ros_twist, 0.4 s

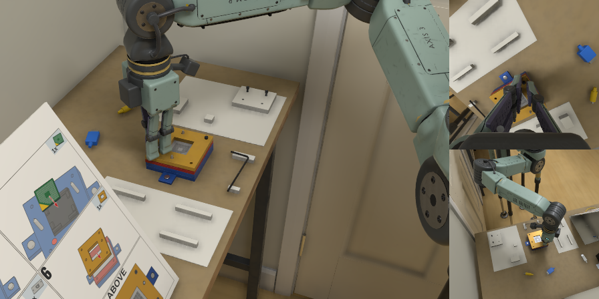R 664 -186 46, 0 0 -100, 69 -72 1, 9. Base. Camera 494 461 594, 6 -76 -64, -99 -10 3

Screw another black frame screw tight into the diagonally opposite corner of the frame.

twist: {linear: {x: -0.002, y: -0.005, z: 0.028}, angular: {x: 0.00, y: -0.01, z: 0.12}}
gripper: {position: 0.020}
cmd_vel: {linear: {x: 0.000, y: 0.000}, angular: {z: 0.000}}
